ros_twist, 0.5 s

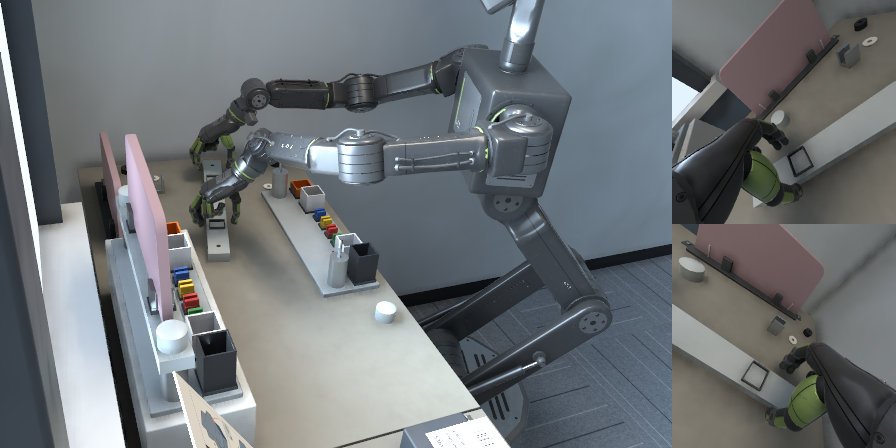R 685 -222 50, 0 0 -100, 99 16 0, 60, tips 15 9 124, 23 84 125, 7 84 125, -10 40 66, -22 39 59. L 647 49 50, 0 1 -100, -99 -15 0, 60, tips 15 -9 125, 24 -84 126, 6 -84 126, -10 -40 66, -22 -39 60. Base. Camera 508 1351 879, -9 -84 -53, -99 4 10

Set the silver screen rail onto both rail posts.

right_twist: {linear: {x: 0.003, y: 0.000, z: -0.027}, angular: {x: -0.01, y: -0.01, z: -0.02}}
right_gripper: {position: 0.054}
right_thumb: {thumb_x: 0.000, thumb_y: 0.012, thumb_z: 0.000}
right_index: {index_x: 0.000, index_y: -0.010, index_z: 0.000}
right_middle: {middle_x: 0.000, middle_y: -0.010, middle_z: 0.000}
right_ring: {ring_x: 0.000, ring_y: 0.000, ring_z: 0.000}
right_little: {little_x: 0.000, little_y: 0.000, little_z: 0.000}
left_twist: {linear: {x: 0.002, y: 0.001, z: -0.030}, angular: {x: 0.00, y: 0.00, z: -0.02}}
left_gripper: {position: 0.055}
left_thumb: {thumb_x: -0.001, thumb_y: -0.008, thumb_z: 0.000}
left_index: {index_x: -0.001, index_y: 0.009, index_z: 0.000}
left_middle: {middle_x: 0.000, middle_y: 0.011, middle_z: 0.000}
left_ring: {ring_x: 0.000, ring_y: 0.000, ring_z: 0.000}
left_little: {little_x: 0.000, little_y: 0.000, little_z: 0.000}
cmd_vel: {linear: {x: 0.000, y: 0.000}, angular: {z: 0.000}}
